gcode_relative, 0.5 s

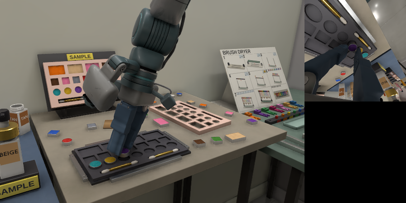R 447 -39 37, 19 27 -94, -10 96 26, 21. Base. Camera 132 315 291, 51 -80 -31, -84 -55 2

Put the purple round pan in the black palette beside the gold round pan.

G91 G1 X-0.1 Y0.1 Z-9.4 A0.0 B0.0 C0.0 S16.3
